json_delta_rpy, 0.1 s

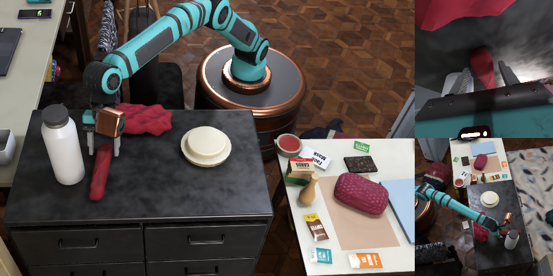R 1109 175 35, 32 27 -91, -64 77 0, 64. Camera 1591 894 1030, -55 -39 -74, -65 76 8

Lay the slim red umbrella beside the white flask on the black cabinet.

{"arm": {"position": {"x": -11.5, "y": -4.0, "z": 14.9}}}
